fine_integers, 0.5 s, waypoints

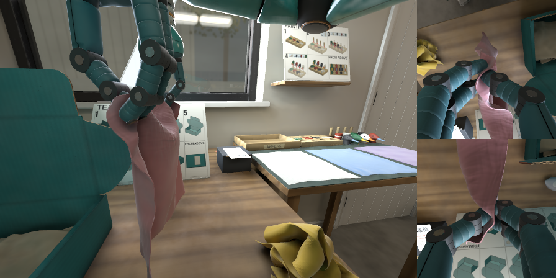R 532 -91 272, -2 2 -100, 30 95 1, 0, tips 0 -3 145, 12 3 147, -12 7 147. L 353 -31 274, 0 0 -100, 55 84 0, 0, tips 0 1 145, 12 -7 147, -12 -3 147. Base. Head -25 15. Camera 190 -39 277, 88 -41 -26, -42 -91 0
53230,-9099,27171,-4793,-30836,-197,0,0,-274,14494,1152,292,14703,-1152,729,14725,35308,-3053,27370,-8940,-30070,-52,0,0,121,14515,1152,-693,14726,-1152,-289,14672,0,0,0,-4350,2607

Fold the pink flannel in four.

53395,-8794,27310,-4506,-31076,54,0,0,1915,13144,1151,-1499,13648,-1151,-1277,13704,35275,-3074,27128,-8521,-30218,-59,4,0,-2081,13112,1152,1248,13787,-1152,1450,13691,-1,0,-1,-4329,2625
